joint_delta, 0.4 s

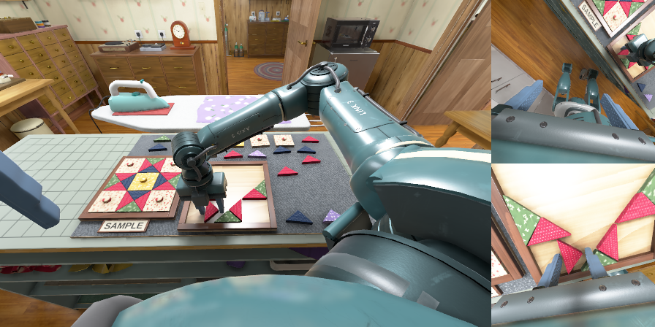R joints 95 35 -109 113 -91 79 111, 384 -135 32, -6 -8 -100, -56 -82 10, 44. L joints 146 37 -101 120 -40 90 -101, 269 105 332, 0 0 -100, 0 -100 0, 110. Torso joints 397. Base. Head -35 43. Camera 97 -48 470, 60 -42 -68, -58 -82 0

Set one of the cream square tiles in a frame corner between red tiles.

R506471493474538554495500 B500500500 E501500
